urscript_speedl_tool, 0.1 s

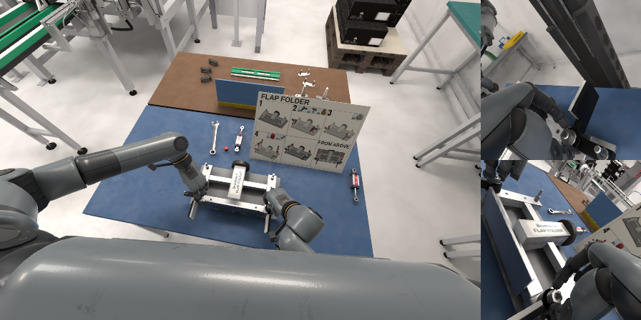R 113 692 204, -1 100 6, -38 -5 92, 8, tips 14 30 123, 25 64 125, 6 45 63, -13 42 57. L -161 692 256, 4 100 -4, -66 6 75, 10, tips 16 -28 123, 25 -65 125, 6 -43 72, -13 -40 64. Base. Head 4 60. Camera 777, 0 87 50, 100 0 0

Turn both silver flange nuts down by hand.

speedl(in_tool([0.007, 0.012, -0.003, -0.04, 0.09, -1.86]), a=5) # right
rq_move(228) # right
set_thumb([0.010, -0.007, 0.000]) # right
set_index([0.000, 0.000, 0.000]) # right
set_middle([0.000, 0.003, 0.022]) # right
set_ring([0.000, -0.002, 0.018]) # right
speedl(in_tool([0.000, 0.012, 0.001, -0.02, -0.09, -1.73]), a=5) # left
rq_move(229) # left
set_thumb([0.000, 0.000, 0.000]) # left
set_index([0.000, 0.000, 0.000]) # left
set_middle([0.000, 0.000, 0.000]) # left
set_ring([0.000, 0.000, 0.000]) # left
set_base([0.000, 0.000, 0.01])
set_head([0.00, 0.00])
